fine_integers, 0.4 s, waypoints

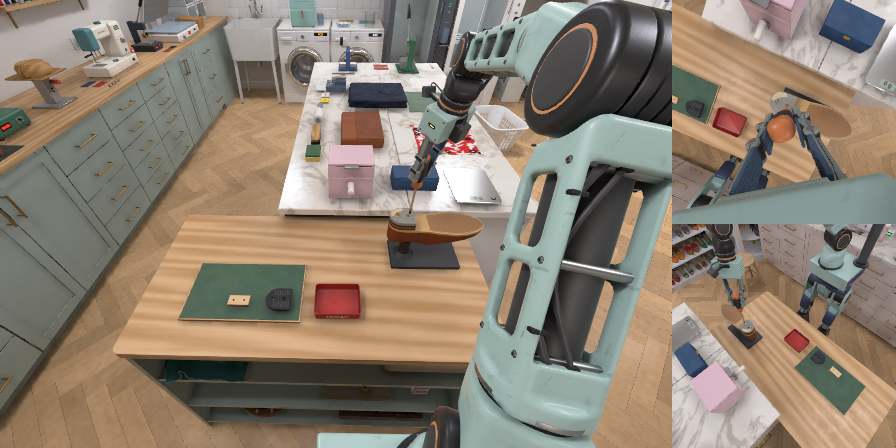R 634 -68 343, 19 12 -98, 62 -78 2, 31. Base. Camera 2 136 765, 72 1 -69, 2 -100 0
63414,-6812,34341,-28980,-10163,-3357,3118,0,0,0

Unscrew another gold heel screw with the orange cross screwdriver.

63388,-6367,34330,-30990,4429,-3813,0,0,19,-1
